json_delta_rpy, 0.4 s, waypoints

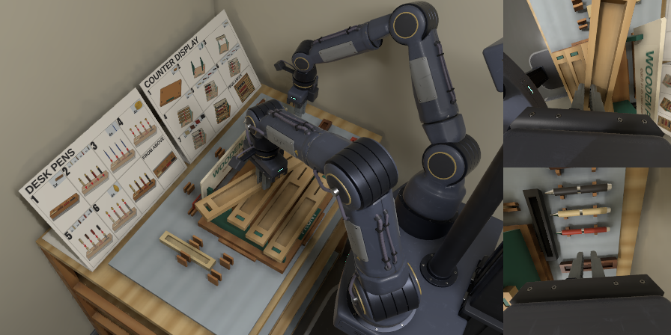R 521 -299 925, 0 0 -100, 1 -100 0, 13. L 425 82 1066, 0 1 -100, 94 -35 0, 10. Base. Camera 67 712 2058, 32 -52 -79, -84 -54 1

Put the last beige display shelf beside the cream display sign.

{"right": {"position": {"x": 0.0, "y": 0.0, "z": 0.1}}, "left": {"position": {"x": 55.5, "y": -77.6, "z": 11.0}, "rotation": {"roll": -0.5, "pitch": 0.0, "yaw": 17.2}, "grip": 0.00}, "base": {"forward": 0.0, "left": -0.1, "turn_left": 0.0}}
